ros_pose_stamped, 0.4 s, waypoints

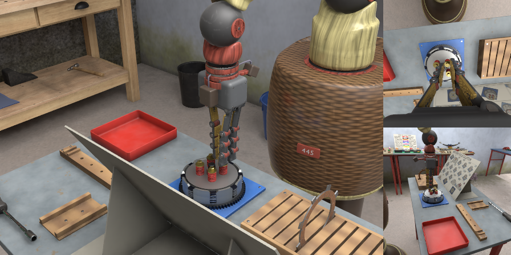R 460 -96 103, 0 0 -100, 24 97 0, 16. Camera 1154 331 620, -71 -51 -49, -57 82 -3
pose: {position: {x: 0.4597, y: -0.0958, z: 0.1035}, orientation: {x: -0.118, y: -0.993, z: 0.002, w: 0.001}}
gripper: {position: 0.0163}

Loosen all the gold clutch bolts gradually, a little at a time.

pose: {position: {x: 0.4579, y: -0.0951, z: 0.0935}, orientation: {x: -0.087, y: -0.996, z: 0.002, w: 0.002}}
